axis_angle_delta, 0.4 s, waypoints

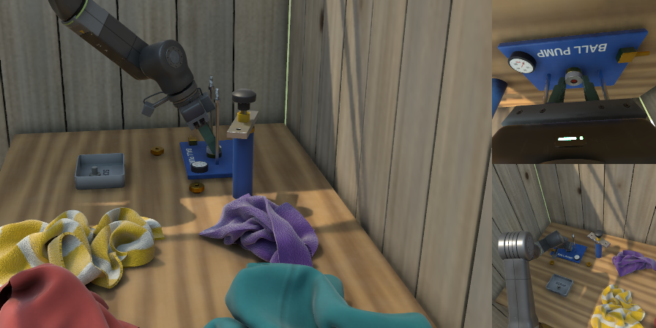R 715 166 42, 47 1 -88, -1 100 0, 33. Base. Camera 549 -1298 575, 15 92 -37, 99 -16 2

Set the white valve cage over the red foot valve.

position: 0.0 0.0 0.0; rotation: 0.67 -0.58 -0.45 0.1; gripper: 4.6
base: 0.0 0.0 0.0
